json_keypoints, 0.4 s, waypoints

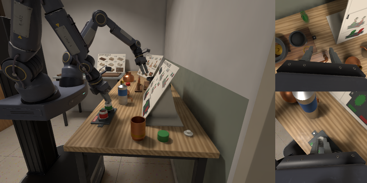R 377 -80 74, 27 36 -89, 79 -61 0, 15. L 575 323 159, 37 -18 -91, -42 -91 0, 53. Base. Camera 581 -746 337, -6 95 -30, 100 6 0
{"right": {"points": [344.4, -123.3, 181.5, 363.4, -69.7, 74.4, 390.8, -90.9, 74.3]}, "left": {"points": [531.3, 343.8, 268.3, 560.1, 289.6, 158.9, 590.8, 355.8, 158.6]}, "base": [0.0, 0.0, 0.000]}

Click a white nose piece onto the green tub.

{"right": {"points": [344.3, -123.1, 170.3, 369.0, -73.9, 63.2, 384.8, -86.1, 63.1]}, "left": {"points": [531.0, 343.8, 268.5, 559.7, 289.7, 159.1, 590.5, 355.9, 158.8]}, "base": [0.1, 0.0, 0.000]}
